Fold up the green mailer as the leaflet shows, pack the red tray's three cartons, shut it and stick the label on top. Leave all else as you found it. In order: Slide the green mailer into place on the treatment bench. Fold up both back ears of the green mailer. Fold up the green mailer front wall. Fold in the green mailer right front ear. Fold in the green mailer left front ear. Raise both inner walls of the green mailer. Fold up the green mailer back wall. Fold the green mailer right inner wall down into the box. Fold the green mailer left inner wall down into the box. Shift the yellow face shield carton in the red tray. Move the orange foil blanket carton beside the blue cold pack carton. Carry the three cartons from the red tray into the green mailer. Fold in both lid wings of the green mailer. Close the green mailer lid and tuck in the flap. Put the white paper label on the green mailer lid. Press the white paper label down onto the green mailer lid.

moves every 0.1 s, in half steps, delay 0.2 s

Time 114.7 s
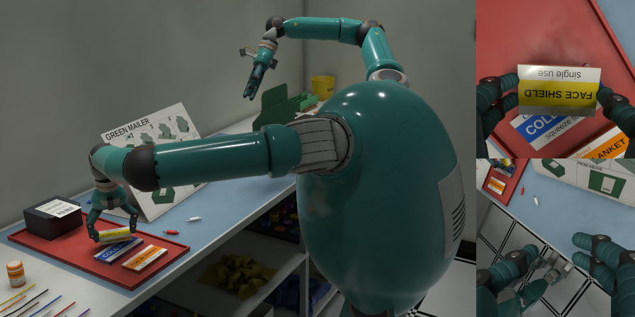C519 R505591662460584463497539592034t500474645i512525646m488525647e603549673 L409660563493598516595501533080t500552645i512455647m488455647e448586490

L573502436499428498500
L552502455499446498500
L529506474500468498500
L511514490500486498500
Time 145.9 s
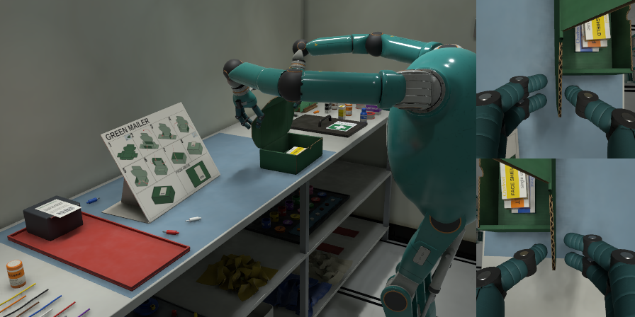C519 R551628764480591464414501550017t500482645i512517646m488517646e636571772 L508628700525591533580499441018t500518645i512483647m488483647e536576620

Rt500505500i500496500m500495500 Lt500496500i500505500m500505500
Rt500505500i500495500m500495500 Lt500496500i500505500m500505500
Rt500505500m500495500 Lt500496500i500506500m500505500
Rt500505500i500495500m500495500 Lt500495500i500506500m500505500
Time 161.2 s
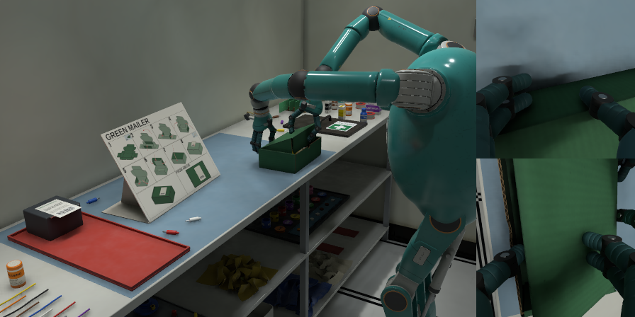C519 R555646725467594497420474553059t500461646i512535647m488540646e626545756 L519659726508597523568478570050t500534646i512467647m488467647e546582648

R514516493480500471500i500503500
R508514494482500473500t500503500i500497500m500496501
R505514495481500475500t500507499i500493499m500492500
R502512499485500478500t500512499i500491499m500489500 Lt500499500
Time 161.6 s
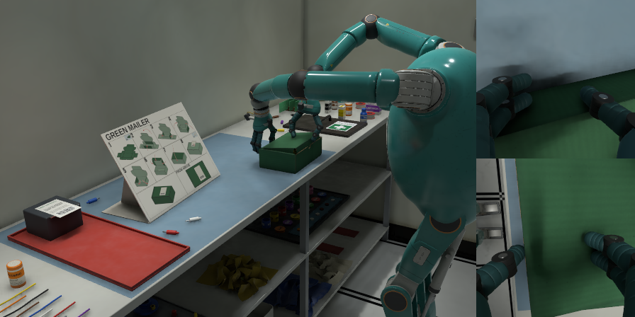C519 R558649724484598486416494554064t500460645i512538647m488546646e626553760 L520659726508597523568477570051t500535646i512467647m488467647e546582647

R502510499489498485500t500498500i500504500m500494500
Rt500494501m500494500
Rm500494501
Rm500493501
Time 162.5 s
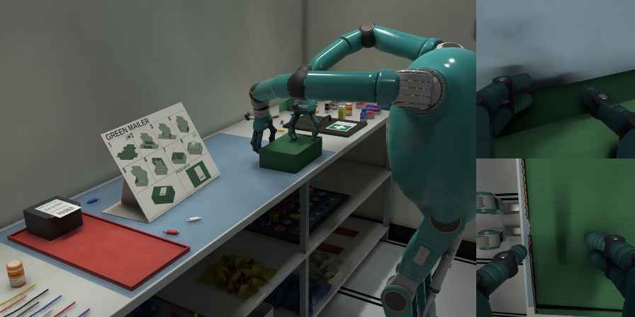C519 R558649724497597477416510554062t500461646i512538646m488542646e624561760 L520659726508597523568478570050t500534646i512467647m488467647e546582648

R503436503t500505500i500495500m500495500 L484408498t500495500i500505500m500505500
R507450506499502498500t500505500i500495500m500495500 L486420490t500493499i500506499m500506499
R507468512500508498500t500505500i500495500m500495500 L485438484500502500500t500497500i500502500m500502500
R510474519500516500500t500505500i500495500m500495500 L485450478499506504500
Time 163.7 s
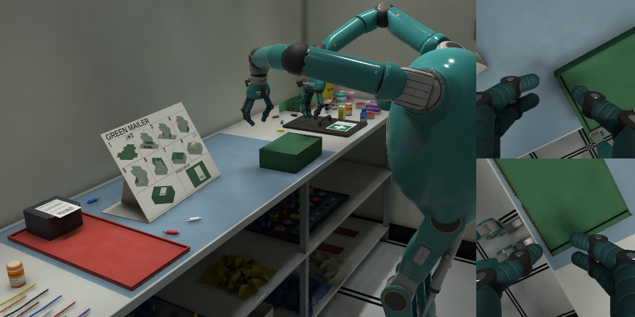C519 R568631739487598485458509590027t500478646i512521646m488523647e641541766 L511625705492598518593501537034t500526646i512475647m488475647e540557625

R548496582508602500500t500505500i500495500m500494500e548476508 L493490369485588554500
R548500580509598498500t500505500i500495500m500494500e542502521 L495500369485584552500
R530496555506564499500t500505500i500495500m500494500e529508517 L500496418492556533500
R512502519502524499500t500505500i500495500m500494500 L503502470495520511500
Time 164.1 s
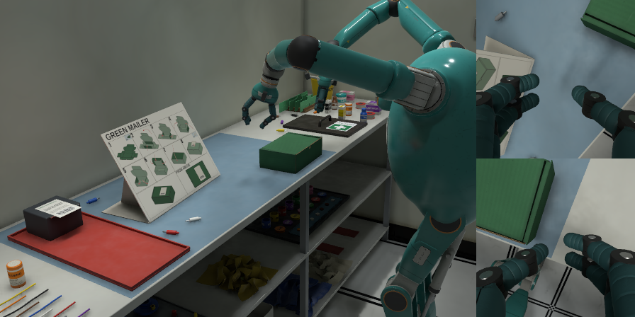C519 R578630756482598502529503596014t500484646i512516646m488516647e652533767 L509622679466592521589538475034t500526646i512475646m488475647e541550596

Rt500505500i500495500m500494500
R498500501500500500500t500505500i500495500m500494500 L497502503499500498500
Rt500504500i500495500m500495500
Rt500502499i500498499m500497499
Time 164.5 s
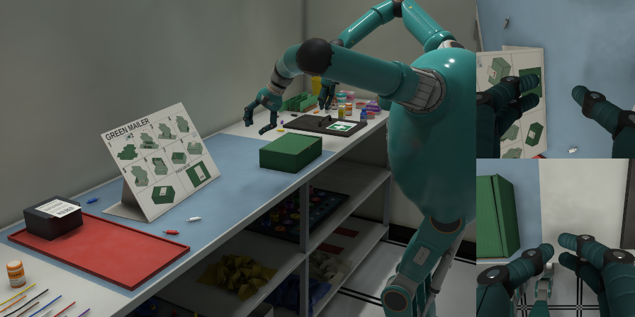C519 R583629763484598511555500584002t500491646i512510647m488509647e656534769 L509621668459587527573549452034t500526646i512475646m488475647e545550582

Rt500511495i500492497m500491496 L502500500
Rt500520489i500485493m500484492 B500501500
Rt500523486i500482491m500481490 B500504500
Rt500515492i500489495m500487494 B501507500
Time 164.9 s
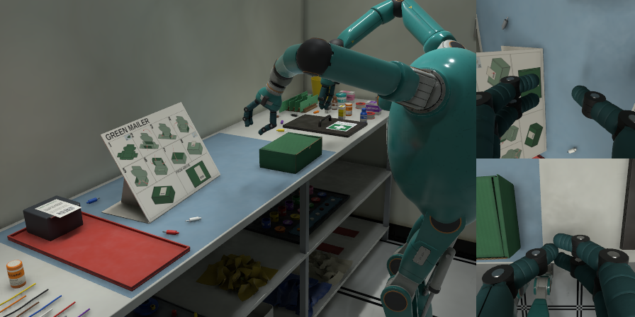C519 R582629763484598511555500584000t500495645i512505646m488504646e656534769 L509621669460587527573548452034t500526646i512475646m488475647e544550582

Rt500506496i500495498m500494497 B501509499
Rt500500499i500501500m500499499 B501512499
Rt500498500i500502500m500501500 B501515500
Ri500501500 B501518500
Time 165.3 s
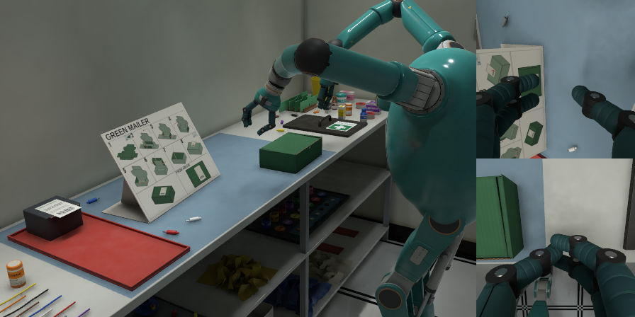C519 R581629761484598510555500584000t500498644i512503645m488503646e654534767 L508621667460587527573548452034t500526646i512475646m488475647e543550580

Rm500499500 B502520499
B502523499
B502525499
Rt500501500 B502527499
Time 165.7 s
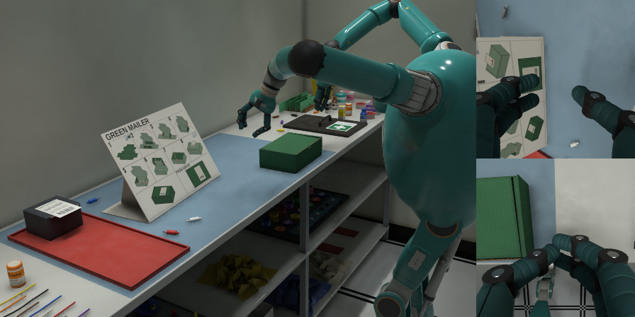C519 R577629756484598510555500584000t500496644i512505645m488504646e650534761 L503621661460587527573548452034t500526646i512475646m488475647e538550574

B503529498
B503531498
B503532499
Ri500499500 B502533499
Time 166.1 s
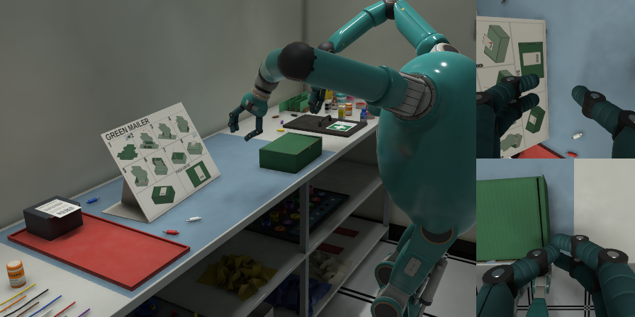C519 R570629747484598511555500583000t500496644i512505646m488504646e643534752 L496621652460587527573548452034t500526646i512475646m488475647e530550565

B503535499
B503537498
B503538498
B503538498
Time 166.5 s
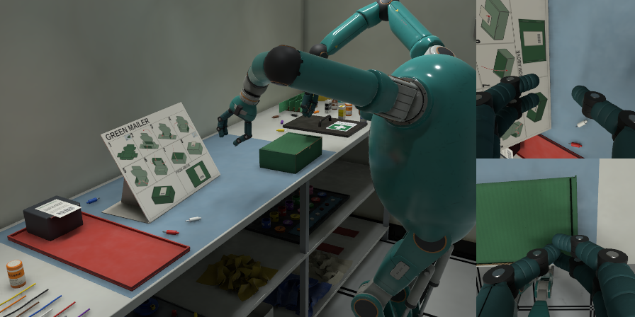C519 R561629735484598511556500583000t500496644i512505646m488504646e634534740 L487621641460588527573548451034t500526646i512475646m488475647e521550554

B503539499
B503539499
Ri500499500 B503539498
B504539498
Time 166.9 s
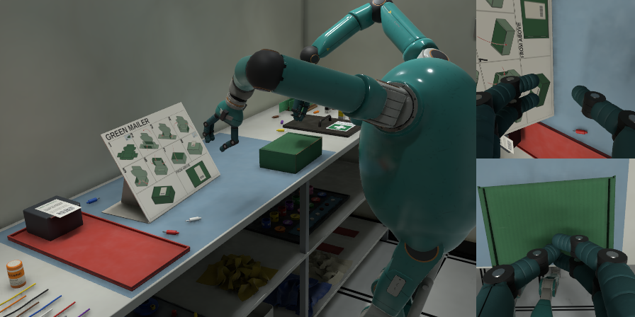C519 R551629722484598511556500583000t500496644i512505646m488504646e624534727 L476621629460588527573548451034t500526646i512475646m488475647e510550542

B504539498
B503539499
L500500500 B503538499
B503537498
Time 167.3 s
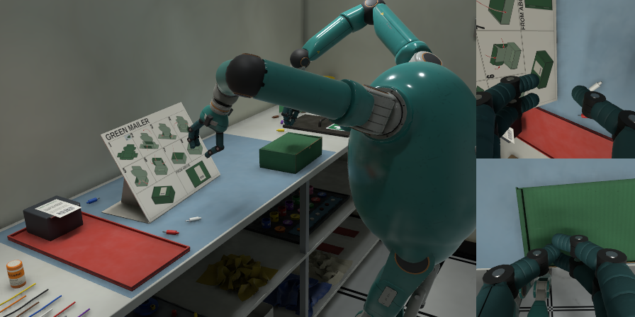C519 R540629709484598511556500583000t500496644i512504646m488504646e614534713 L465621616460588528572548451034t500526646i512475646m488475647e499550529

B503536498
B503535499
B503533499
B503531498
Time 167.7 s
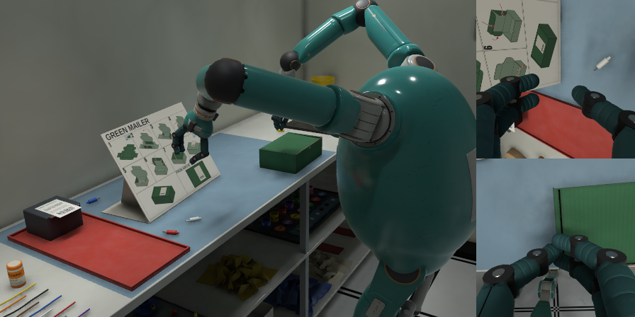C519 R531629697484598511557500582000t500496644i512504646m488504646e604534700 L455621604460588528572548450034t500526646i512475646m488475647e488550517

B502530498
B502528499
B502526499
B502524499
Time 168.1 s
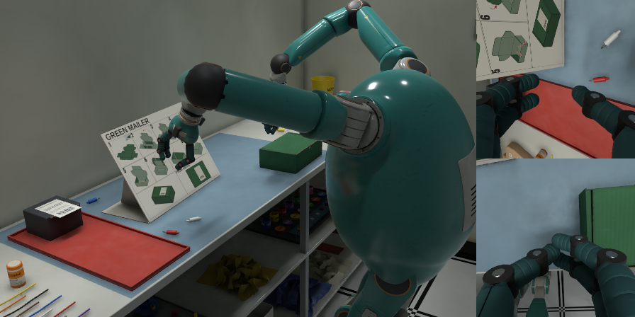C519 R522629686484598511557500582000t500496644i512504646m488504646e596534690 L446621594461588528572548450034t500526646i512475646m488475647e479550506

B502521499
B502519500
B501516500
B501514499
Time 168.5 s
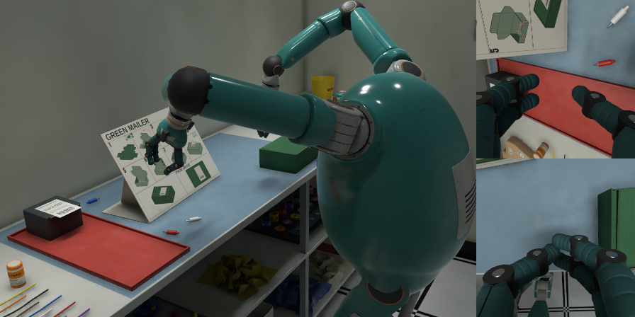C519 R516629678484598511557500582000t500496644i512504646m488504646e589534681 L439621586461588528572548450034t500526646i512475646m488475647e472550498

B501511499
B501508500
B500505500
B500503500
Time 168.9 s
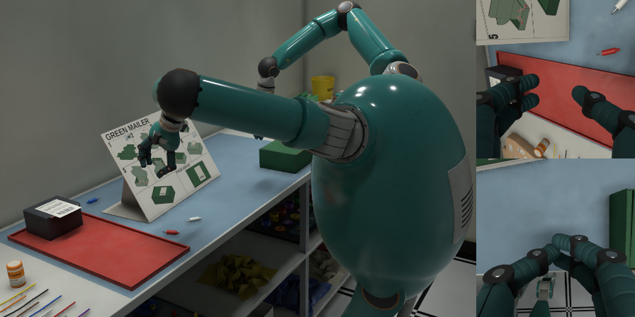C519 R512629673484598511558500582000t500496644i512504646m488504646e585534677 L435621581461588528572548450034t500526646i512475646m488475647e467550494

hold
hold
hold
L454504462506500510500
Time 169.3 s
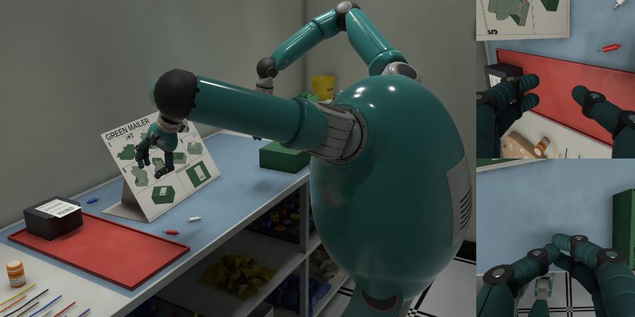C519 R511629672484598511558500582000t500496644i512504646m488504646e584534675 L434621580461588528572548450034t500526646i512475646m488475647e467550492

L407508424512500517500
L394514419514500518500
L401516441512500517500
L414522471510498517500
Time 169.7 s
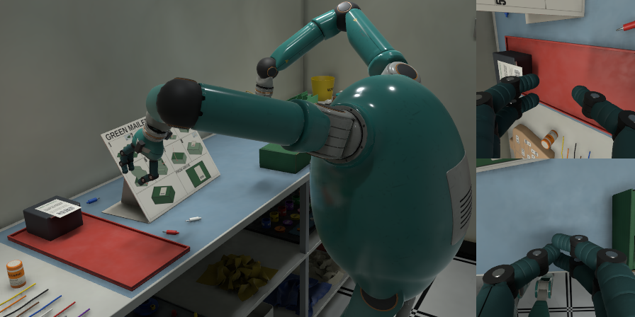C519 R511629673484598511558500582000t500496644i512504646m488504646e584534675 L422622570454582533567557453034t500526646i512475646m488475647e469552484

L427530497510498517500e489516510
L431544522509500513500
L428558542508500510500
L428564550508500510500
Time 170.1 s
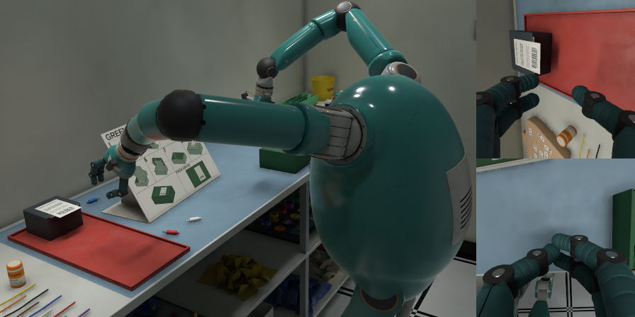C519 R511629673484598511558500582000t500496644i512504646m488504646e584534675 L403628566445574539560568458034t500526646i512475646m488475647e469557480

L434564552508500510500
L444554544508498510500
L457542535506498510500
L475522519
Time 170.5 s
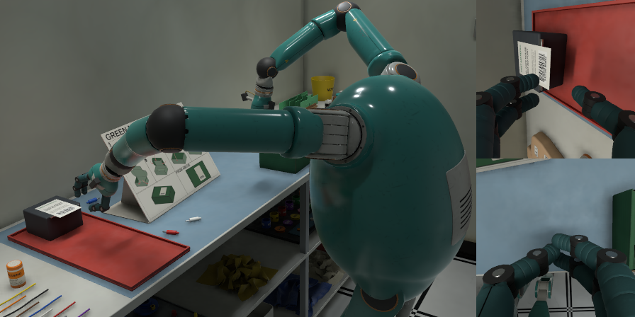C519 R511629673484598511558500582000t500496644i512504646m488504646e584534676 L388641576440567543555574461034t500526646i512475646m488475647e461567494

L492506506
L500498502502500500500
hold
hold
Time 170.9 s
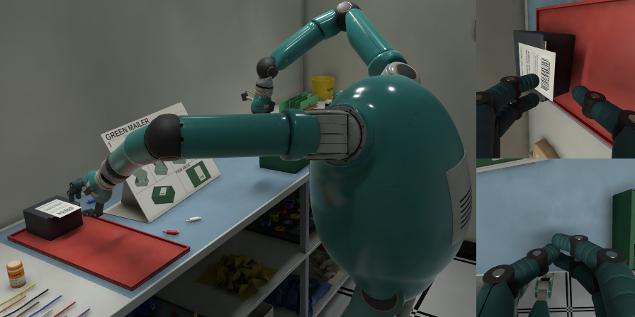C519 R511629672484598511558500582000t500496644i512504646m488504646e584534676 L384645579437564544552576463034t500526646i512475646m488475647e459573500

hold
L489520503501500502500t500497500i500502500m500502500
L475536508503502505500t500490497i500507498m500508498
L470532513503502505500t500495500i500505500m500505500
L467514519t500496500i500504500m500505500
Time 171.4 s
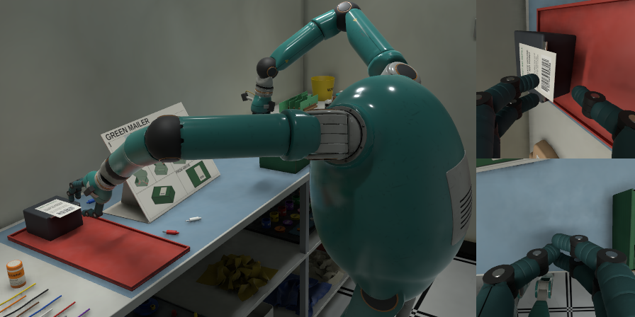C519 R511629672484598511558500582000t500496644i512504646m488504646e584534676 L383647580437563545552577463033t500525646i512475646m488475647e459575500

L465506524t500498501i500503501m500503501
L465502526t500497500i500504500m500504500
L477498519t500499500i500501500m500501500
Lt500491497i500507498m500508498
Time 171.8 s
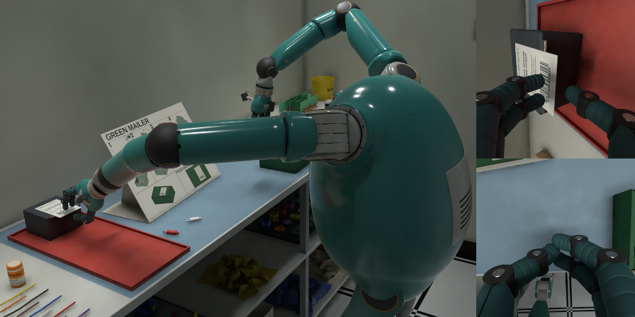C519 R511629672484598511558500582000t500496644i512504646m488504646e584534676 L375652584436562546550579464020t500519645i512481646m488482647e458580509

Lt500499500i500502500m500502500
Lt500495499i500504499m500505499
Lt500500502i500501501m500502501
Lt500498502i500503501m500504501
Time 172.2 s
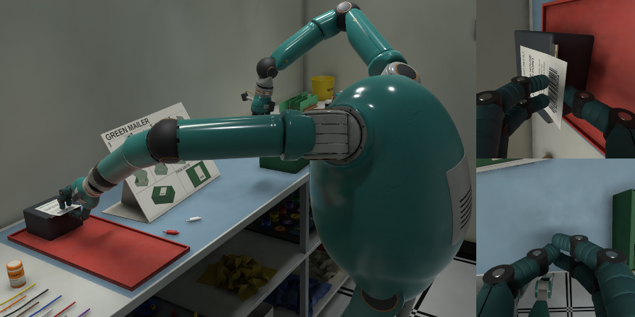C519 R511629672484598511558500582000t500496644i512504646m488504646e584534676 L372651586436561546550579464010t500513644i512486645m488487646e457579514

Lt500498501m500503501
Lt500495500i500504500m500505500
Lt500494500i500505500m500506500
Li500505500
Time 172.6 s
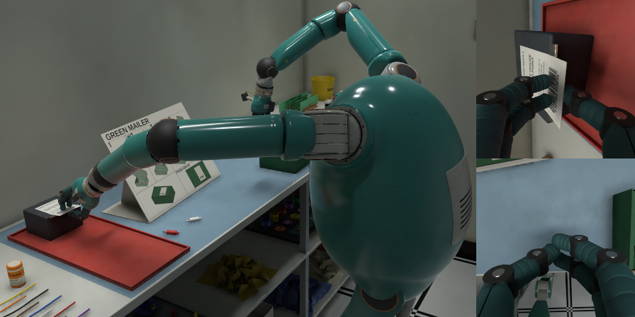C519 R511629672484598511558500582000t500496644i512504646m488504646e584534676 L373651586436561546550579464006t500512646i512488647m488490647e457580514

Lt500501500i500505500m500501499
Lt500496498i500501499m500504498
Lt500492496i500503498m500507497
Lt500489495i500504497m500509497
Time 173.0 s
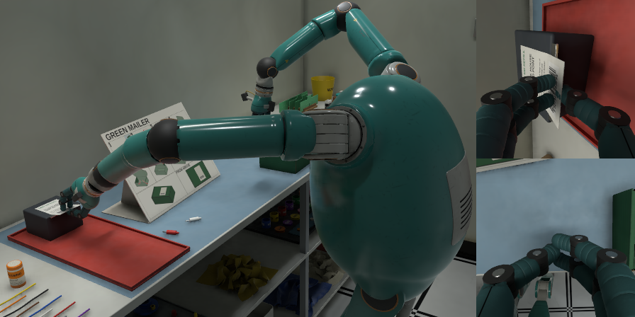C519 R511629672484598511558500582000t500496644i512504646m488504646e584534676 L373651586436561546550579464000t500509647i512492647m488492648e457579513

Li500506498
Li500506498m500509496
hold
hold
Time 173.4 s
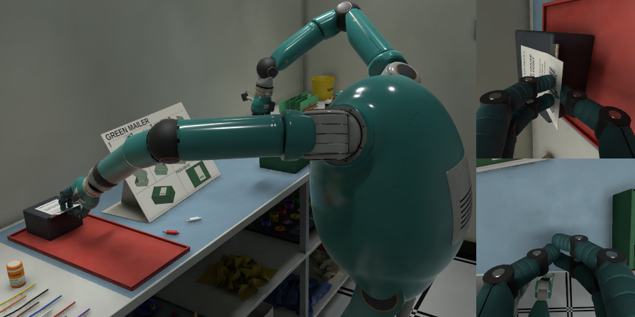C519 R511629672484598511558500582000t500496644i512504646m488504646e584534676 L372651586436561546550579464000t500507645i512492646m488492647e457579513

L500492500e501486506
L500480502
L498466501
L500456502
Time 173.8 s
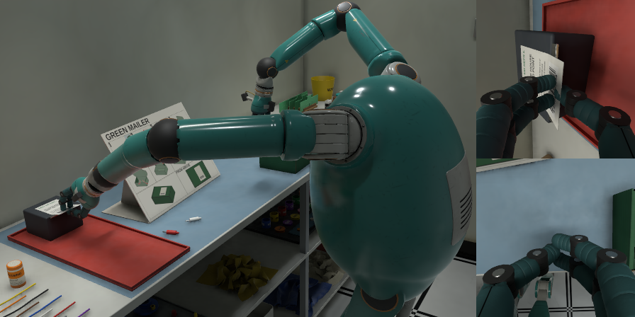C519 R511629672484598511558500582000t500496644i512504646m488504646e584534676 L372651586436561546550579464000t500507645i512492646m488492647e458579514

L500440502
L504430499499500498500
L515422491496500493500t500493497i500507497
L529418480492500490500
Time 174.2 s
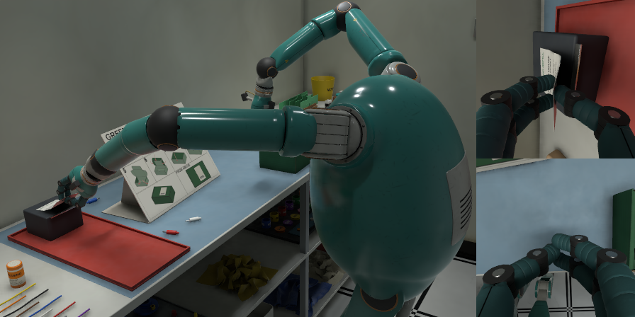C519 R511629672484598511558500582000t500496644i512504646m488504646e584534675 L372641586436561546550579464000t500506645i512492647m488493647e458571514

L553422461491500487500
L580432443491502485500
L609442417489500485500e545436390
L628450397487498485500e559446375
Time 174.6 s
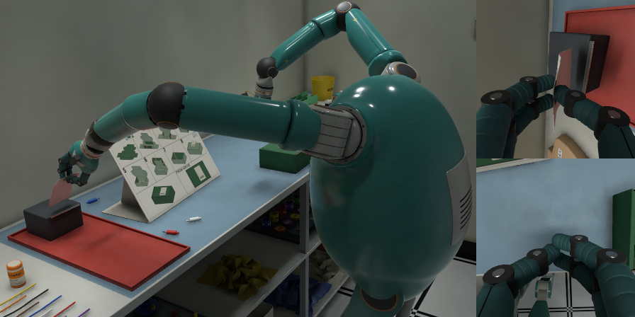C519 R511629673484598511558500582000t500496644i512504646m488504646e584534675 L378624582440568542555574461000t500506645i512492646m488493647e461557506

L629458402486500482500
L618474422484502480500
L596480460484506480500
L578488494484512480500
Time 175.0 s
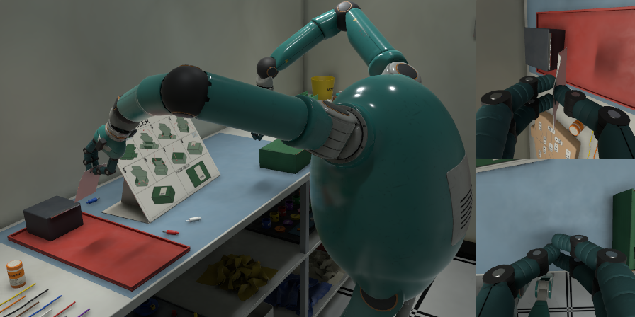C519 R511629672484598511558500582000t500496644i512504646m488504646e584534675 L405613562448577536563563455000t500506645i512492646m488493647e473546480

L573494522482516479500
L577496537480522479500
L579496554480526479500e483468553
L576498562482528481500e482470566
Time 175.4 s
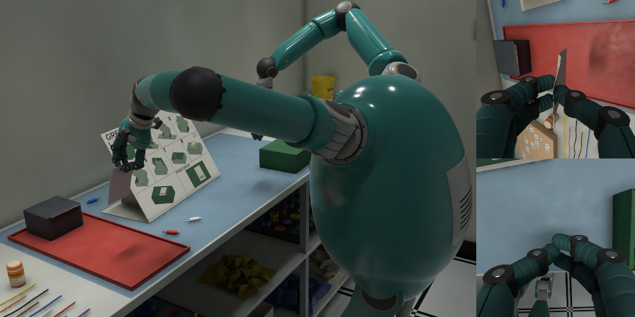C519 R511629672484598511558500582000t500496644i512504646m488504646e584534675 L424610559463588530567548444000t500506645i512492646m488493647e477545475

L547498542488518489500e489478547
L515500514495506495500e496494517
L500498500t500494497i500508496m500507497
hold
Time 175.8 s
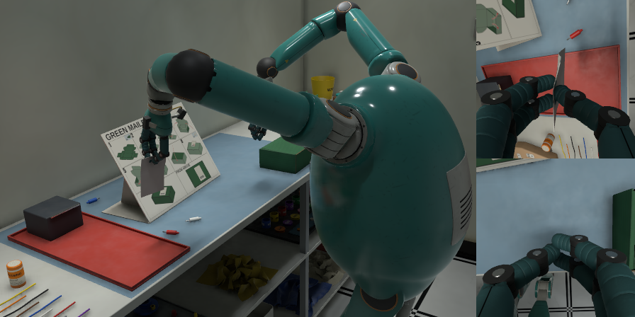C519 R511630673484598511558500582000t500496644i512504646m488504646e584534675 L439610569479595523561531427000t500506645i512492646m488493647e474540486

hold
hold
hold
L498500501
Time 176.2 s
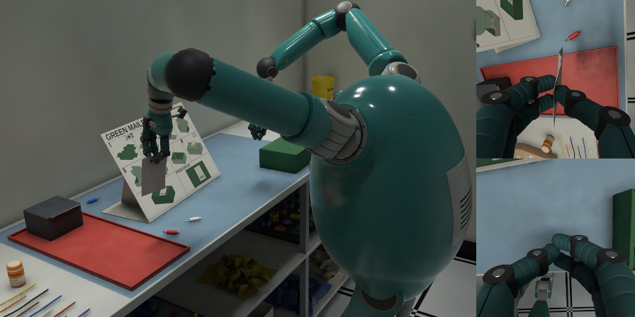C519 R511629672484598511558500582000t500496644i512504646m488504646e584534675 L439610569480595523561531427000t500506645i512493646m488493647e474540486

hold
hold
hold
hold
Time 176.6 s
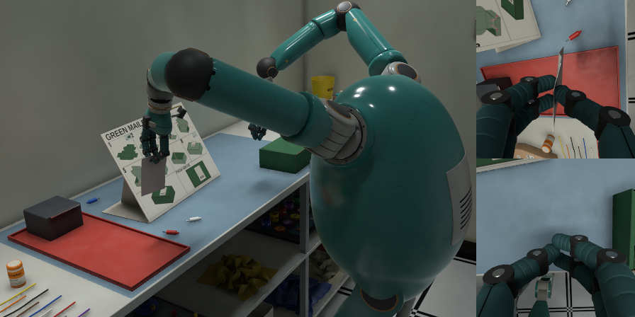C519 R511629672484598511558500582000t500496644i512504646m488504646e584534675 L439610570480595523561531427000t500506645i512493646m488493647e474540486

B500497500
B499493500
B498489501
B498486501
L502500500 B498483501
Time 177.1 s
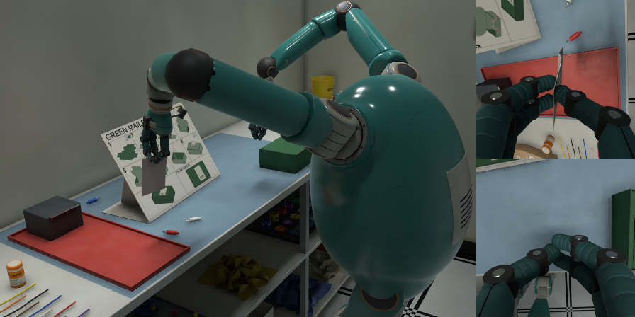C519 R511629673484598511558500582000t500496644i512504646m488504646e585534676 L439610570480595524561531427000t500506645i512493646m488493647e474540487

B498481501
B497478501
B497475502
B497472502
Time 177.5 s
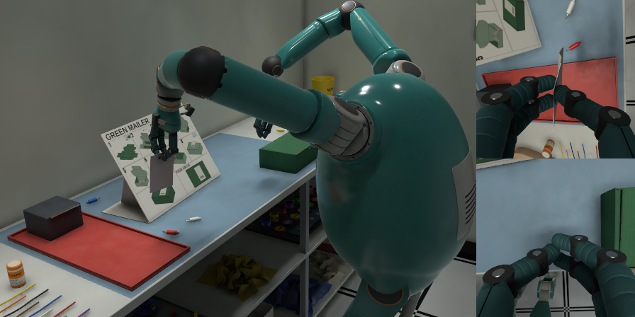C519 R516629678484598511557500582000t500496644i512504646m488504646e590534682 L444610575480595523561531427000t500506645i512493646m488493647e480540492

B496469502
B496467502
B496466502
B495465502
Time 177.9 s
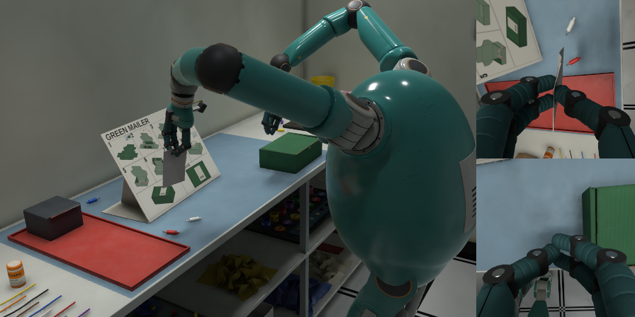C519 R524629687484598511557500582000t500496644i512504646m488504646e597534691 L453610584480595523562531428000t500506645i512493646m488493647e488540501

B495463502
B495462502
B495462502
B495461502
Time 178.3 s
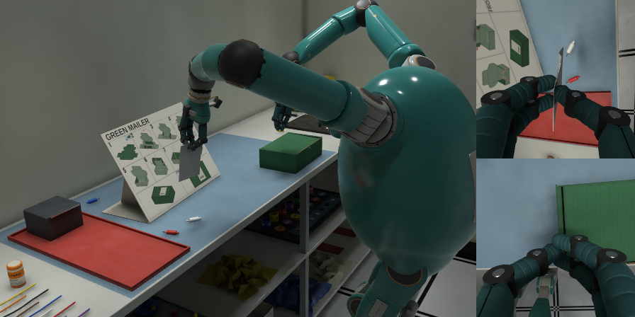C519 R533629698484598511556500583000t500496644i512504646m488504646e607534702 L463610594480595523562531428000t500506645i512493646m488493647e499540512

B496461503
B496462503
B495462502
Lt500494498i500508496 B495463502
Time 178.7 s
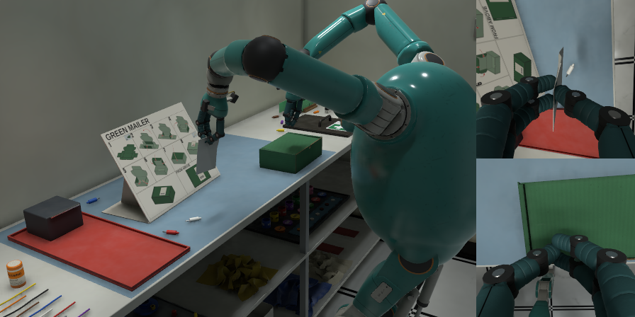C519 R544629711484598511556500583000t500496644i512504646m488504646e617534715 L474610606480595523563531428000t500506645i512493646m488493647e511540524

B496465502
B496466502
B496468502
B496470502
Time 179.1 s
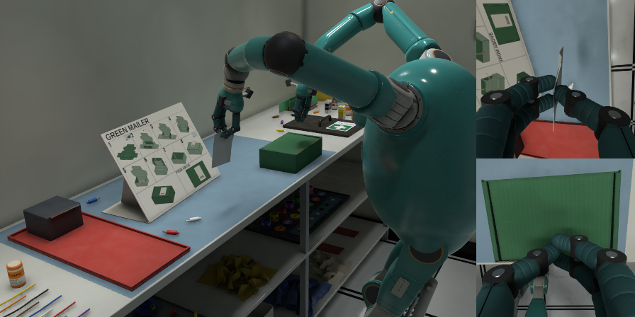C519 R554629723484598511555500583000t500496644i512504646m488504646e627534728 L485610618479595523563531429000t500506645i512493646m488493647e522540536

B496472502
B497475501
B497478501
B498480501
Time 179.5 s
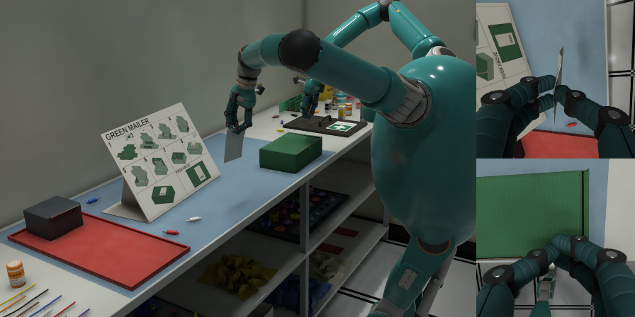C519 R562629733484598510555500584000t500496644i512504646m488504646e636534738 L494610627479595523564531429000t500506645i512493646m488493647e531540545

B498483501
B498487501
B499490501
B499494500
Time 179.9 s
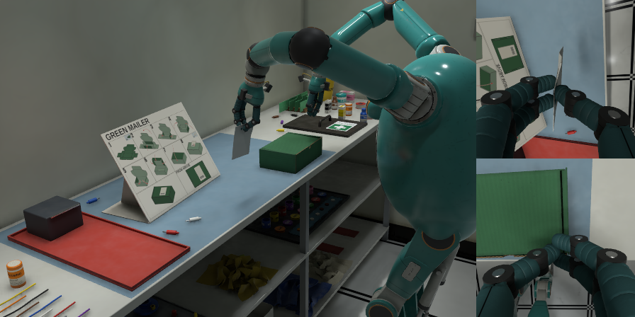C519 R568629739484598510554500584000t500496644i512504646m488504646e641534745 L500610634479595523564531429000t500506645i512493646m488493647e537540552

B499497500
hold
hold
hold
